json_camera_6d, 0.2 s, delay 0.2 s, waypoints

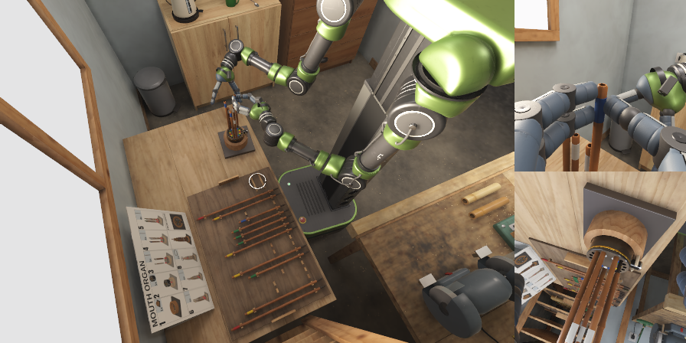R -150 -346 1261, 1 94 35, 82 -21 53, 126, tips 0 -75 146, 12 74 147, -12 74 147. L -88 -310 1103, -84 -49 21, 54 -75 39, 4, tips 0 11 145, 12 -10 146, -12 -10 147. Base. Camera 1911, 0 -45 -90
{"right": {"position": [-0.150, -0.346, 1.261], "rotation": [-0.575, -0.281, 0.768, 0.818, -0.214, 0.534], "gripper": 0.126, "thumb": [0.000, -0.075, 0.146], "index": [0.012, 0.074, 0.147], "middle": [-0.012, 0.074, 0.147]}, "left": {"position": [-0.088, -0.310, 1.103], "rotation": [0.035, -0.436, -0.899, 0.535, -0.752, 0.386], "gripper": 0.004, "thumb": [0.000, 0.011, 0.145], "index": [0.012, -0.010, 0.146], "middle": [-0.012, -0.010, 0.147]}, "base": [0.000, 0.000, 0.000]}

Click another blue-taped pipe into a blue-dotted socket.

{"right": {"position": [-0.150, -0.346, 1.261], "rotation": [-0.581, -0.278, 0.765, 0.814, -0.219, 0.538], "gripper": 0.126, "thumb": [0.000, -0.075, 0.146], "index": [0.012, 0.074, 0.147], "middle": [-0.012, 0.074, 0.147]}, "left": {"position": [-0.089, -0.304, 1.114], "rotation": [0.029, -0.441, -0.897, 0.525, -0.757, 0.389], "gripper": 0.000, "thumb": [0.000, -0.002, 0.140], "index": [0.012, 0.002, 0.141], "middle": [-0.012, 0.002, 0.142]}, "base": [0.000, 0.000, -0.001]}
